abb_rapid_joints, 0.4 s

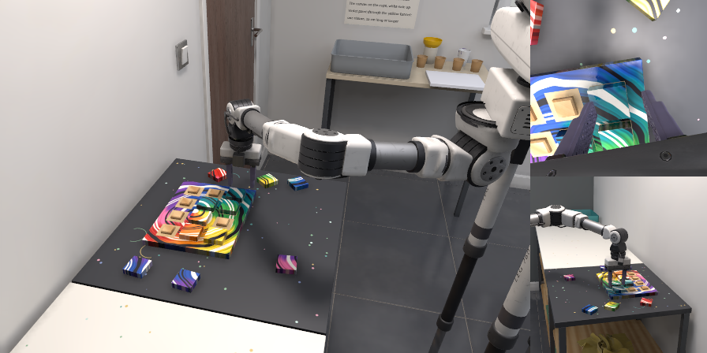R joints -29 97 99 83 82 82 33, 812 -122 66, 0 0 -100, -100 -8 0, 55. Torso joints 639. Base. Camera 529 919 749, 17 -83 -52, -98 -22 3
MoveAbsJ [-29.0,96.9,99.2,83.2,81.8,81.8,32.6], vmax, fine, tool0;
g_MoveTo 54.7;
Set_torso [638.9];
Set_base [0.0,0.0,0.0];

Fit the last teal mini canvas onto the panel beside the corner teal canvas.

MoveAbsJ [-27.5,99.9,99.0,97.7,81.2,79.9,-1.1], vmax, fine, tool0;
g_MoveTo 69.8;
Set_base [-0.2,-0.1,0.0];
